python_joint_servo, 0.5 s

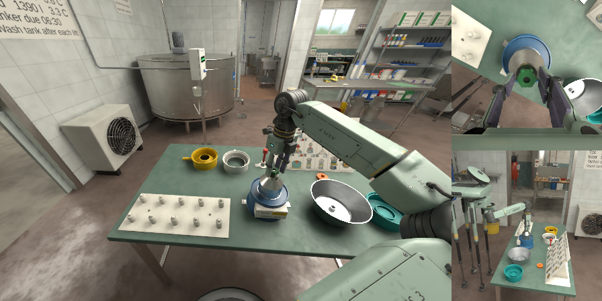R joints 73 106 -74 103 -71 102 2, 668 -150 206, 0 0 -100, 53 -85 0, 46. Torso joints 608. Base. Camera 244 6 588, 81 5 -58, 6 -100 0
arm.servo_j([1.269, 1.841, -1.285, 1.792, -1.238, 1.781, 0.040])
arm.gripper.move(0.046)
torso.move(0.608)
base.move(0.000, 0.000, 0.000)

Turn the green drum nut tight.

arm.servo_j([1.268, 1.836, -1.278, 1.792, -1.242, 1.786, -1.039])
torso.move(0.607)
